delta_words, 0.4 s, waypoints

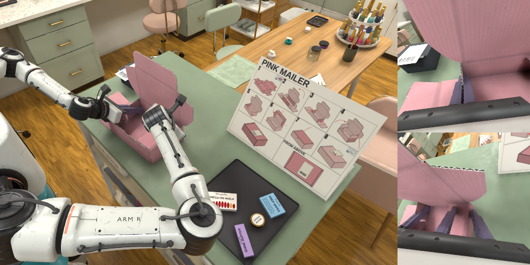R -92 698 660, 7 79 61, 67 42 -61, 47. L -247 754 822, 55 57 61, 74 0 -67, 2. Base. Camera 776, 0 74 68, 100 0 0

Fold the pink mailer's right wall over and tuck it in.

R right 2 down 16 away 3 tipnear 3 cw 3 tipright 13 close 10 L right 1 down 10 near 1 tipaway 1 tipright 1 close 2 B500500501
